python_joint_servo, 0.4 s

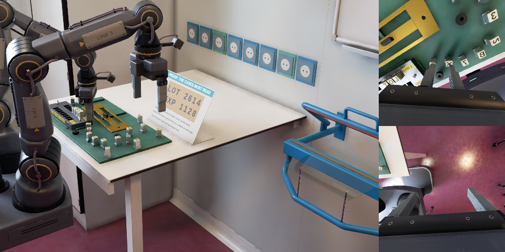R joints 27 -7 10 71 -19 109 -24, 294 -421 338, 0 0 -100, 0 -100 0, 110. L joints -24 16 1 112 -21 62 1, 370 115 89, 1 1 -100, -57 -82 -1, 28. Torso joints 509. Base. Camera -364 -1476 818, 55 73 -41, 80 -60 1
right.servo_j([0.468, -0.120, 0.171, 1.242, -0.332, 1.897, -0.423])
right.gripper.move(0.110)
left.servo_j([-0.420, 0.277, 0.010, 1.959, -0.372, 1.082, 0.023])
left.gripper.move(0.028)
torso.move(0.509)
base.move(0.000, 0.000, 0.000)

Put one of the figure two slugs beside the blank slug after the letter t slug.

right.servo_j([0.468, -0.121, 0.170, 1.244, -0.331, 1.895, -0.423])
left.servo_j([-0.708, 0.472, -0.037, 1.859, -0.295, 1.051, 0.798])
